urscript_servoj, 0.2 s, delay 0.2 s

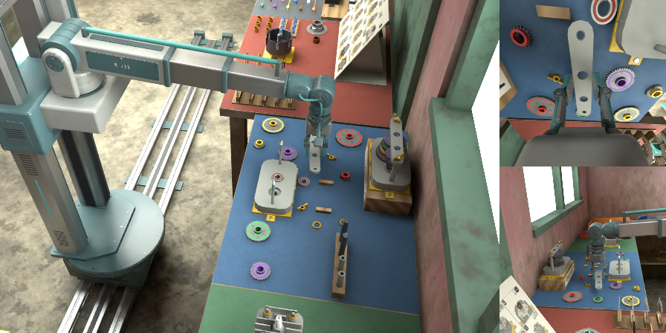R joints 3 87 144 144 0 -87 81, 794 -38 48, 0 0 -100, -99 -11 0, 32. Torso joints 628. Camera 788 -1183 1134, -12 69 -72, 99 17 0
servoj([0.0502, 1.5140, 0.144, 0.144, -0.0016, -1.5177, 1.4123])
rq_move(171)
set_torso([0.628])

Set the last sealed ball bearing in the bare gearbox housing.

servoj([0.0463, 1.4905, 0.144, 0.144, -0.0005, -1.4939, 1.4163])
rq_move(208)
